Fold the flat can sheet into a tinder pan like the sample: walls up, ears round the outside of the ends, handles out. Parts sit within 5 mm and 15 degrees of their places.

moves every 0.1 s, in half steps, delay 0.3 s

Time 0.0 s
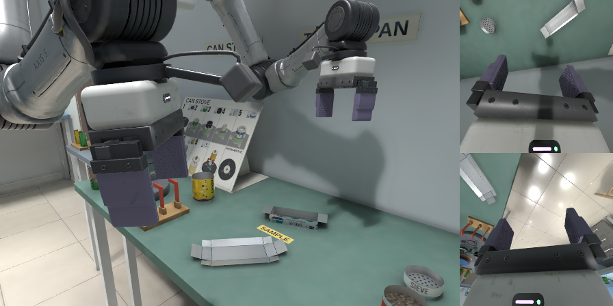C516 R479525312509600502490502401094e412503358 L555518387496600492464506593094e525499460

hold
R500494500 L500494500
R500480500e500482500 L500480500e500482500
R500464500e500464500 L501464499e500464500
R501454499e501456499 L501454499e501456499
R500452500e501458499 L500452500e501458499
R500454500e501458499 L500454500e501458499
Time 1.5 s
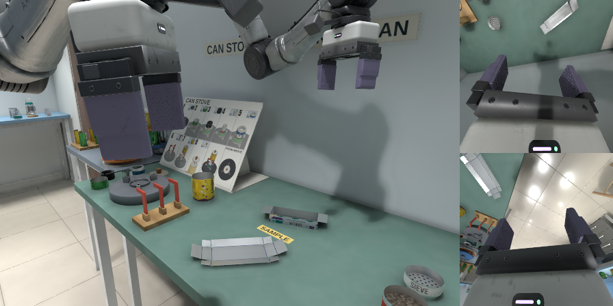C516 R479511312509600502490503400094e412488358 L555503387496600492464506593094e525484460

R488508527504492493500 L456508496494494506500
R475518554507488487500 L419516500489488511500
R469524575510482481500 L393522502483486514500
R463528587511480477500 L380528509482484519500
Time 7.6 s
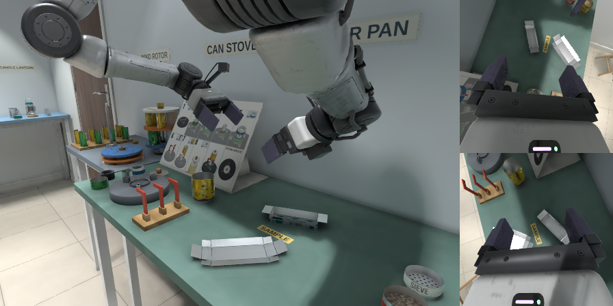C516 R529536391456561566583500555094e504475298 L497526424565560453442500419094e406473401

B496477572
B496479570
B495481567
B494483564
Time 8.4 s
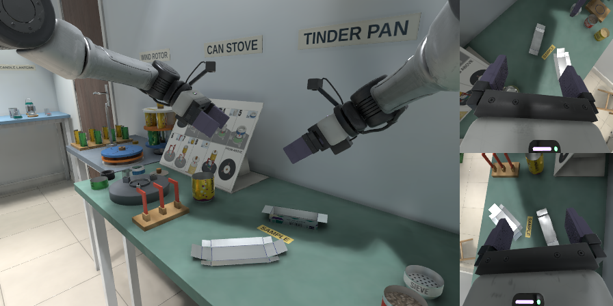C516 R535536393432560541552500586094e554475300 L492526410579560485482500402094e421473349

B495491545
B496493540
B496494536
B496495532
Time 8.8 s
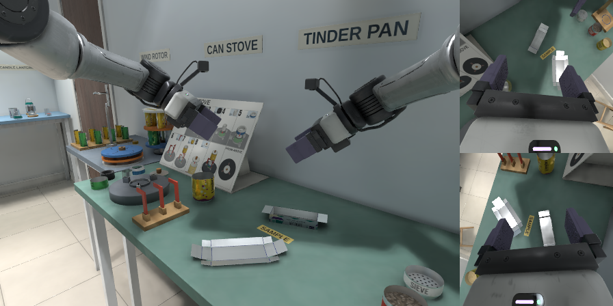C516 R534536395426560530538500593094e569475305 L489526404580560498497500400094e429473333

B497496528
B498497523
B498498518
B498498513
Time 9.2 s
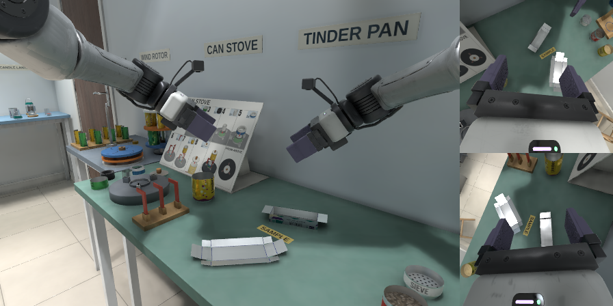C516 R533536396423560522527500596094e577475311 L487526400580560507508500400094e436473322

B499499508
hold
hold
hold
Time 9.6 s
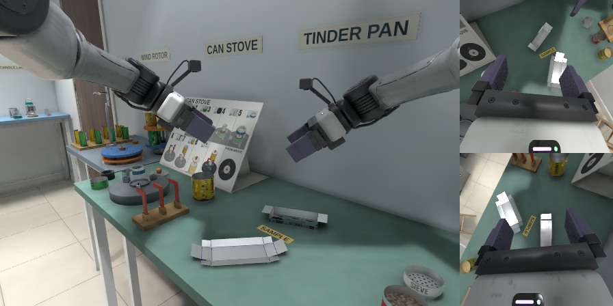C516 R532536396422560518523500597094e581475314 L486526399579560510513500401094e439473317

hold
R493512490500496500500 L503516489500500500460
R484526479500494500500 L507532476500502500460
R477540466499490499500 L511552460499502501460
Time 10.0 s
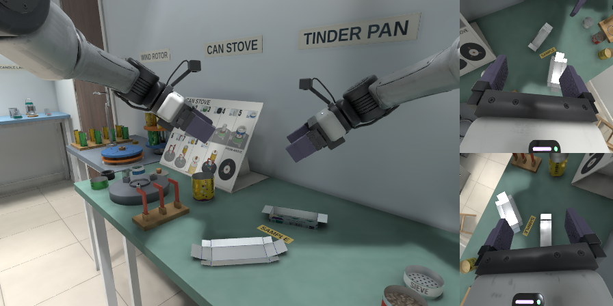C516 R532536396422560518522500597094e582475314 L486526398579560511513500401094e439473316

R471548458500488497500 L513564452500502503500
R467552454500486497500 L515570447500502503460
R465554452500486497500 L515572447500502503460
R465556455500486497500 L515572447499502504460
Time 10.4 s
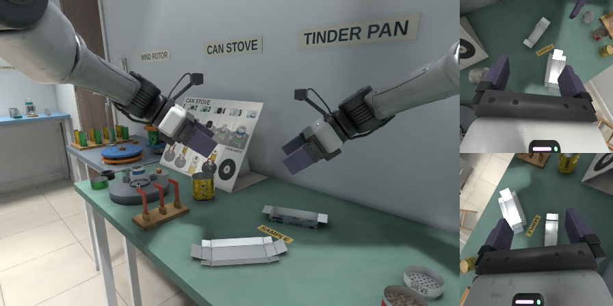C516 R529541392422561514518500598094e581475315 L488533394579560510513500401088e440472315

R468554455500486497500 L515570447499504504460
R468554455500486497500 L513570449500504503460
R468552455499486499500 L513570452500502503464
R471548461499486499500 L513562455500502503500
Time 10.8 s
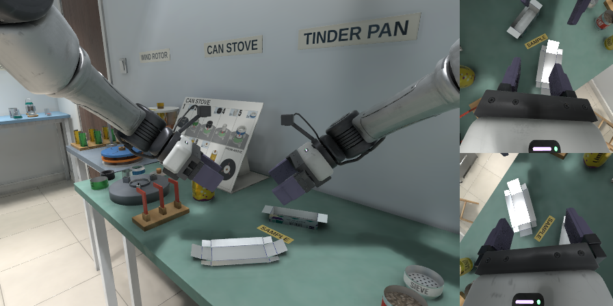C516 R521555381422562505506499600094e578476316 L492550381578562508511500401048e443471314

R475542465500488497500 L512552459500502503500
R484528476500492497500 L507538473
R490516485499496499500 L503524483
R497508494 L501510493
